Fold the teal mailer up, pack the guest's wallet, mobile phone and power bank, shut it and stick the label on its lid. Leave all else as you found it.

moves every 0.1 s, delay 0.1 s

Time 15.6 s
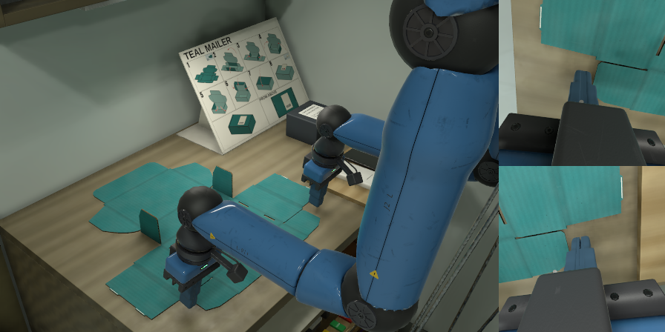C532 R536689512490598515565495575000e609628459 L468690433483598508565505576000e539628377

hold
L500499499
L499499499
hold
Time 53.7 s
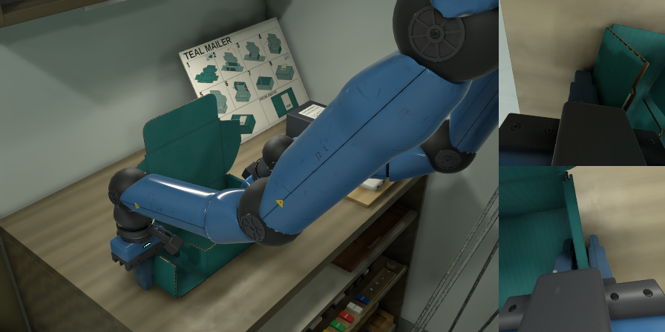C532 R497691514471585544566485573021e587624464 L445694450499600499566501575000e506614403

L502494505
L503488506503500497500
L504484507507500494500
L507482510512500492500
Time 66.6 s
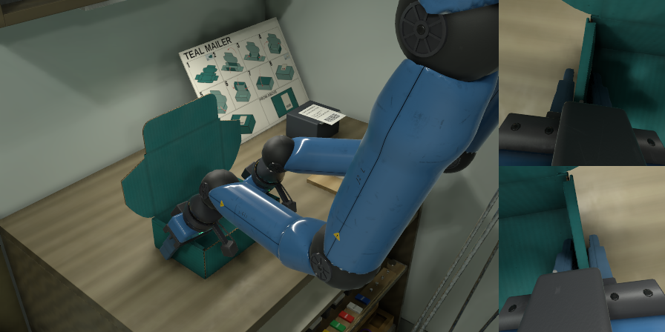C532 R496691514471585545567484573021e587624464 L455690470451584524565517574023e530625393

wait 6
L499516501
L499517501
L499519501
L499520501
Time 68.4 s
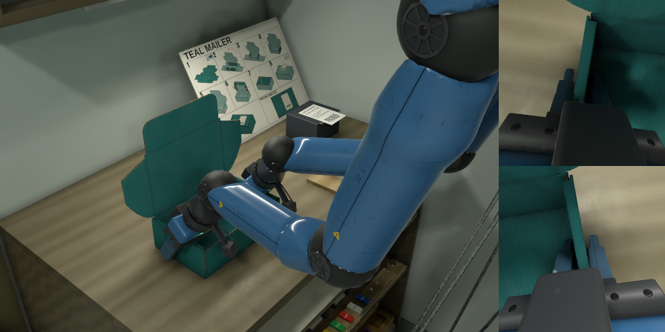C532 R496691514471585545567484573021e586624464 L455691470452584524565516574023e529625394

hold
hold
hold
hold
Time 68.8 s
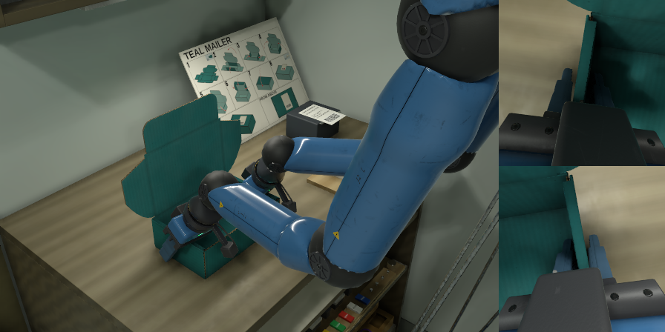C532 R496691514471585545567484573021e586624464 L455691470451584524566517574027e529625394

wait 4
R498505502503500500514 L498513501500500501508
R496501503503499500500 L498507501
R494498504 L498501502
R494494504501499500500 L499495502501501501500
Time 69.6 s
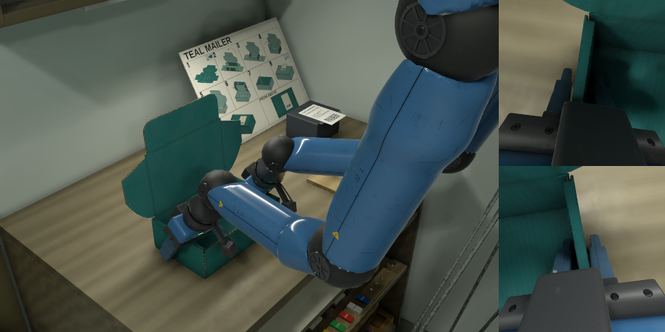C532 R496690514471584545566484573031e587624464 L455691470452584523566518573035e530625394

R498478500498499499500 L500483501501508501500
R504459495496500498500 L503473498501515500500
R508452491495500497500 L506469496500518499500
R513455491494500496540 L506469496499519498500
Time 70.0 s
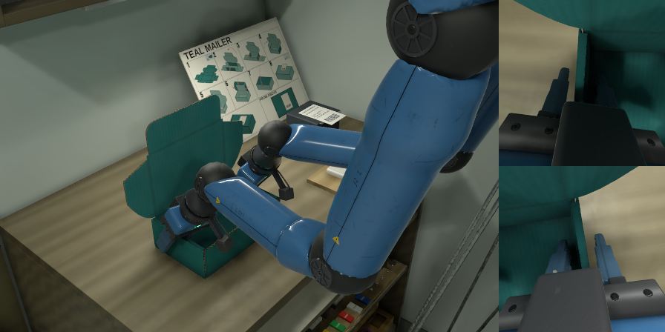C532 R495681515472586543565484574035e587624464 L456684471455584529574517565035e531626390

R526472497493500495540 L504472496499519498500
R540491504492500495540 L502474495499518498500
R546502513492500496539 L498476493499518498500
R546505521493500496500 L493479489499519498500
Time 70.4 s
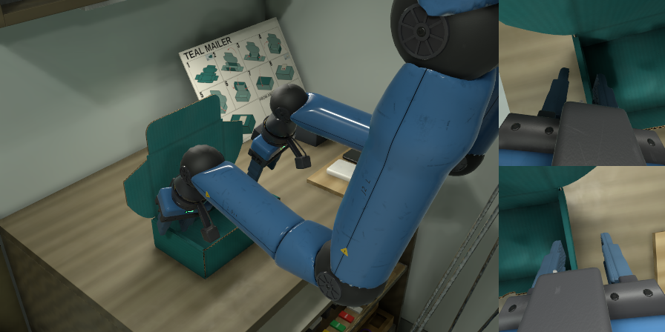C532 R506668513478591534564488576058e593626464 L458671468467586539590516541035e532626387

R545506524494500496500 L489482484499519498500
R544506523494500496500 L486485480499518498500
R543506523494500496500 L483487481499518498500
R544506524494500495500 L482487483499519498500
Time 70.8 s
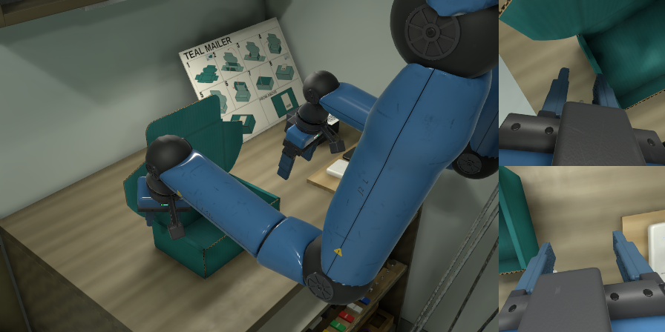C532 R526670523482595524564492577082e602627464 L453663462482587545598513514035e526625387

R544507525494500495500 L484486489498519498500
R544506525494500496500 L485486494498518498500
R544506524494500496500 L485486500499518498500
R542505523494500496500 L485486506499518499500
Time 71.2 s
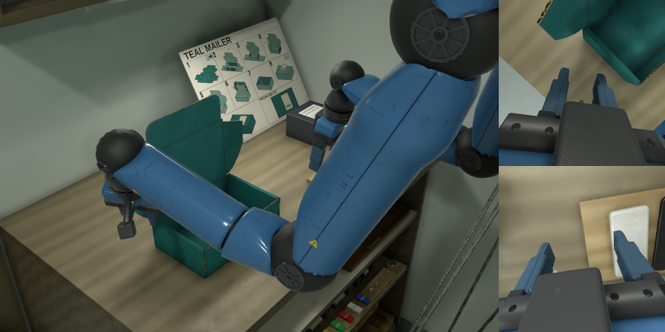C532 R546673533488598514563496578082e605627466 L446656456498588547598510485035e515622390

R536504521495500496500 L486485512498518499500
R529504516496500497500 L486485516498518498500
R516503509 L486485520499518498500
R505501503 L486485522499519498500
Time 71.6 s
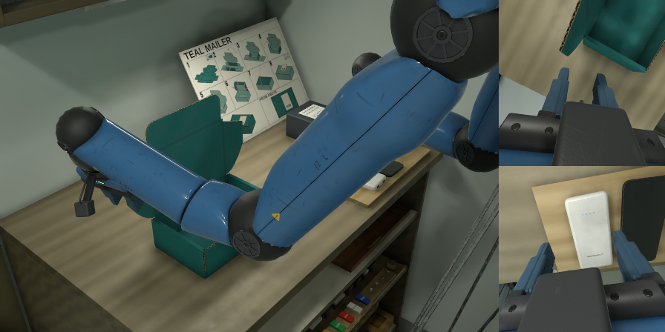C532 R562675542493600506562500578082e606627470 L440650461513589543590507458035e500613398

R500500500500500499500 L487485521499518498500
L488486518499515499500
L493492511500509500500
L498497503500503500500
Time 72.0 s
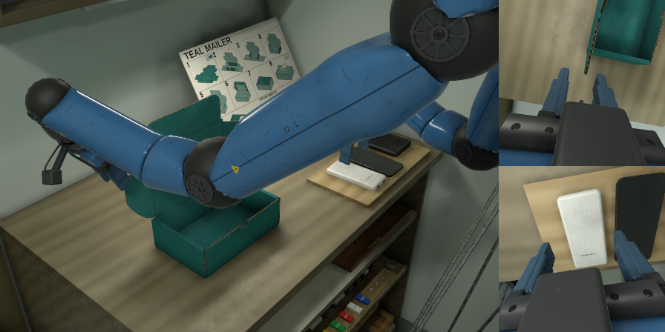C532 R563675543494600506563500578082e606627470 L434644470527589537576504435035e487598408

hold
hold
hold
hold
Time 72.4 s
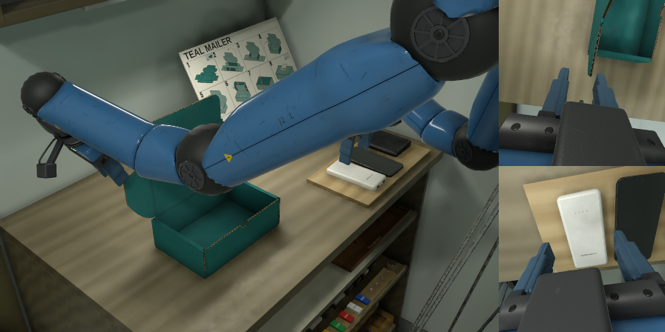C532 R563675543494600506563500578082e606627470 L433643471528589536574504433035e485596409

R501499500 L500500500
R502498499 L501499499
hold
hold
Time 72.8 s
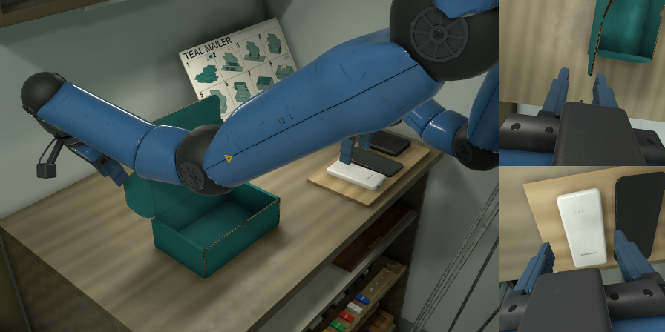C532 R563675543494600506563500578082e606627470 L433643471528589536574504433035e485596409

hold
hold
R501515501497500496500
R501528501494500493500
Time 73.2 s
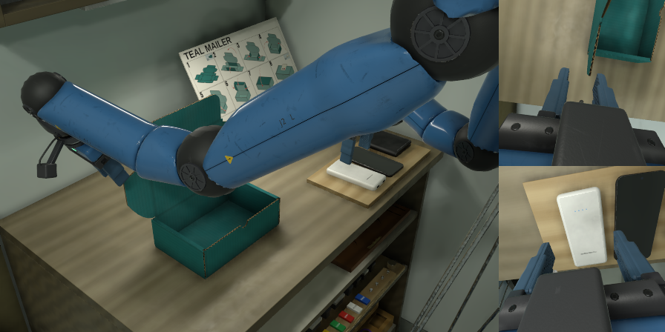C532 R563675542494600506563500578082e606627470 L433643471528589536574504433035e486597409

R501530501
R500526501499499499500
R501521499
R501514499500500500500
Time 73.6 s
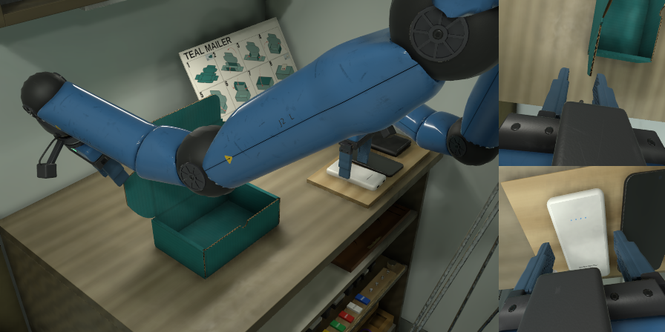C532 R564687543500600500562500578082e604626474 L433643471528589536574504433035e486597409

R500507500
hold
R500500500
hold
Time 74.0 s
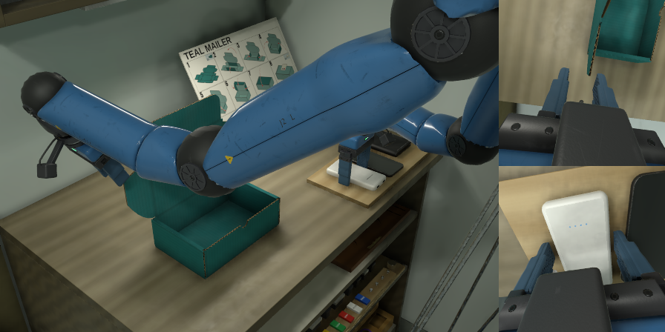C532 R564691543500600500562500578082e603626474 L433643471528589536574504433035e486597409

R500499500500500500460
R500499500500500500460
R500500500500500500460
hold
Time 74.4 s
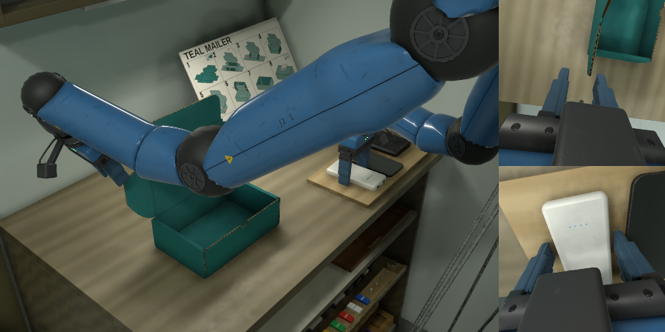C532 R564691543500600500562500578082e603626474 L433643471528589536574504433035e486597409

R500500500500500500460
R500499500500500500490
R500496500501500501490
R500480500502498502490
